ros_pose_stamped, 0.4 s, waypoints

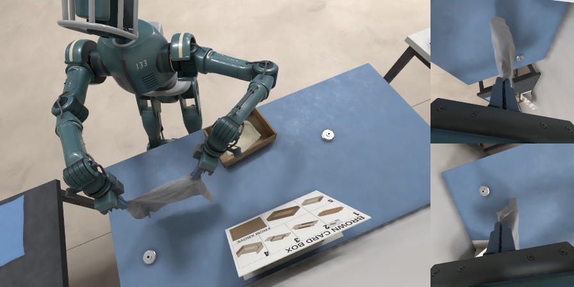R 618 50 1068, 20 9 -97, -88 -42 -22, 2. L 508 284 1070, 35 -51 -78, 92 3 39, 3. Base. Camera 724 438 1776, -41 -12 -90, -5 99 -11
right_pose: {position: {x: 0.6177, y: 0.0503, z: 1.0685}, orientation: {x: -0.840, y: 0.530, z: -0.063, w: 0.093}}
right_gripper: {position: 0.0019}
left_pose: {position: {x: 0.5084, y: 0.2839, z: 1.0697}, orientation: {x: 0.695, y: 0.639, z: -0.047, w: 0.325}}
left_gripper: {position: 0.0027}
base: {forward: 0.0000, left: 0.0000, turn_left: 0.000}

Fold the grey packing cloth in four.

right_pose: {position: {x: 0.6188, y: 0.0501, z: 1.0674}, orientation: {x: -0.840, y: 0.530, z: -0.063, w: 0.094}}
right_gripper: {position: 0.0039}
left_pose: {position: {x: 0.5073, y: 0.2850, z: 1.0668}, orientation: {x: 0.601, y: 0.698, z: -0.079, w: 0.381}}
left_gripper: {position: 0.0043}
base: {forward: 0.0000, left: 0.0001, turn_left: 0.000}
